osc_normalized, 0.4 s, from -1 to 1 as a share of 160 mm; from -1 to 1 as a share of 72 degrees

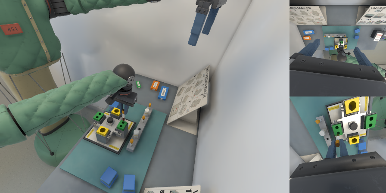R 708 73 207, 1 0 -100, -97 -23 -1, 13. L 912 158 609, 0 0 -100, 0 -100 0, 110. Base. Camera 1001 -279 740, -35 64 -68, 82 56 11

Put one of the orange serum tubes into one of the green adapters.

[-0.004, -0.006, -0.027, 0.000, 0.000, 0.000, 0.81, 0.005, 0.007, -0.004, 0.000, 0.000, 0.000, -1.00, 0.000, 0.000, 0.000]
